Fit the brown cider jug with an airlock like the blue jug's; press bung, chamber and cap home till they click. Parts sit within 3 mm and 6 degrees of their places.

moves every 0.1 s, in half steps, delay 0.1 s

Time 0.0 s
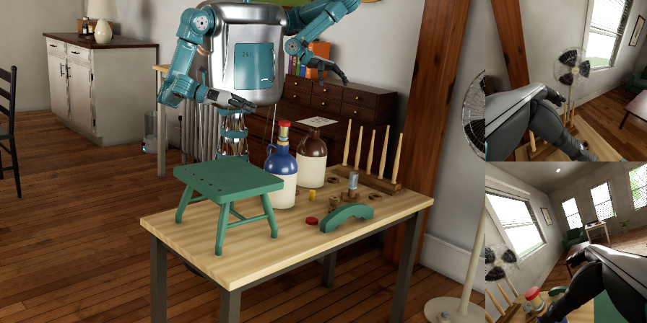C519 R506591668580543541551486415096t515488623i521606624m504606625e434598733 L595578740533570436409506460096t515512623i521394624m504394625e604499769

hold
B500499497
B501495490
B503491480
B505486471
B506482462
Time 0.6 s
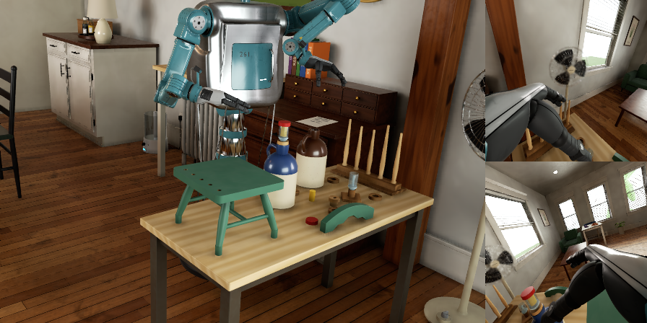C519 R497591665583543537546486412096t515488623i521606624m504606625e428598734 L589578732529570435407506465096t515512623i521394624m504394625e600499759

B506478453
B506474445
B507471439
B508469433
B509467429
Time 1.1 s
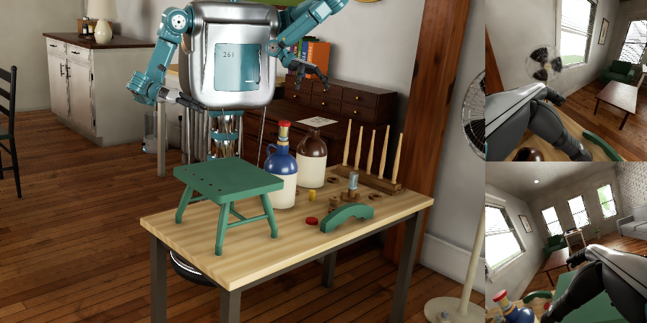C519 R457591657589543518526486404096t515488623i521606624m504606625e405598740 L563578702514570430401506486096t515512623i521394624m504394625e579499727

B509465426
B509464423
B509464422
B509464423
B509465425
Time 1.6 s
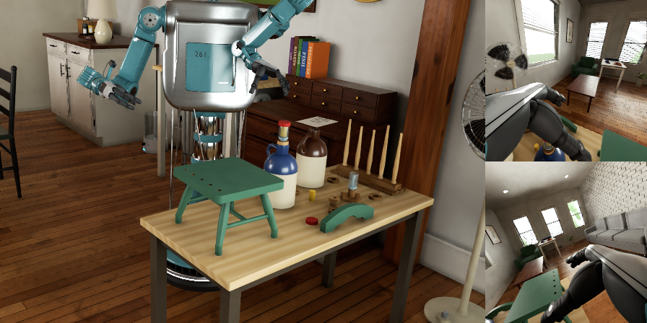C519 R404591661590543491496486401096t515488623i521606624m504606625e378598755 L517579673493570429401506516096t515512623i521394624m504394625e540499692

B508466427
B508468431
B508470437
B507473443
B506477450
